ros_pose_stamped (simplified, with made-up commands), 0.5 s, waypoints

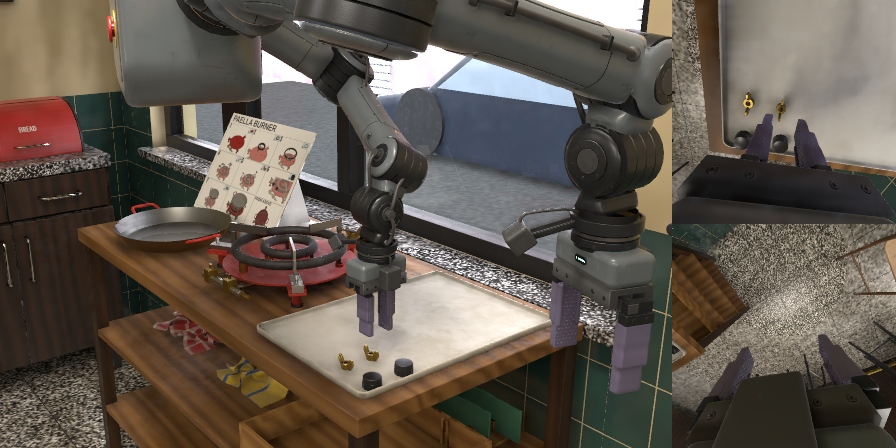R 337 -519 1117, 0 0 -100, 0 -100 0, 94. L 301 24 920, 0 0 -100, 94 34 0, 32. Base. Camera -124 -1126 1484, 28 91 -30, 95 -30 -1
right_pose: {position: {x: 0.3366, y: -0.5189, z: 1.1172}, orientation: {x: -1.000, y: 0.000, z: 0.000, w: 0.000}}
right_gripper: {position: 0.0940}
left_pose: {position: {x: 0.3010, y: 0.0235, z: 0.9197}, orientation: {x: 0.575, y: 0.818, z: 0.000, w: 0.001}}
left_gripper: {position: 0.0321}
base: {forward: 0.0000, left: 0.0000, turn_left: 0.000}

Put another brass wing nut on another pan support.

right_pose: {position: {x: 0.3366, y: -0.5187, z: 1.1174}, orientation: {x: -1.000, y: 0.000, z: 0.000, w: 0.000}}
left_pose: {position: {x: 0.2942, y: 0.0256, z: 0.8692}, orientation: {x: 0.579, y: 0.815, z: 0.000, w: 0.000}}
